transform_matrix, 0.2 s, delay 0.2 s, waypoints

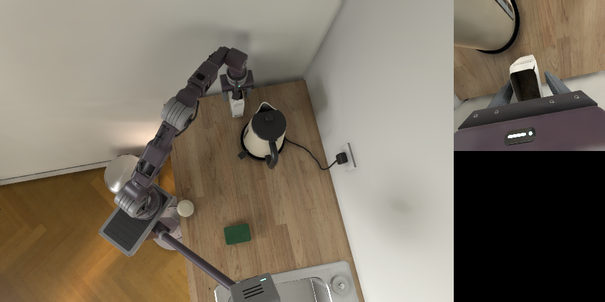R 634 -46 106, 0 0 -100, -71 71 0, 76. Camera 243 -287 1127, 18 14 -97, 57 -82 -1
matrix: -0.709 -0.705 0.002 0.634 -0.705 0.709 -0.002 -0.046 0.001 -0.003 -1.000 0.106; gripper: 0.076

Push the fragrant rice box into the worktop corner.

matrix: -0.769 -0.637 0.048 0.612 -0.638 0.770 -0.004 -0.067 -0.035 -0.034 -0.999 0.135
